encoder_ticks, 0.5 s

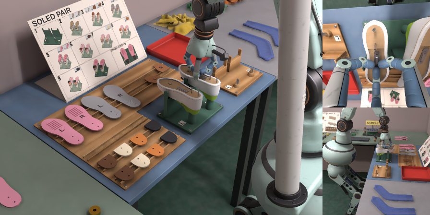R joints 12 10 128 5 27 -74, 357 -81 117, 9 -2 -100, 53 85 3, 9, tips 0 -13 132, 12 6 132, -9 6 132. Torso joints 223. Base. Camera -301 861 849, 52 -60 -61, -75 -66 1
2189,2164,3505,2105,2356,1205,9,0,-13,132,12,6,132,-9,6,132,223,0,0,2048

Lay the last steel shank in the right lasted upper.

2189,2164,3505,2105,2356,1205,15,0,-17,132,14,8,132,-12,8,132,223,0,0,2048
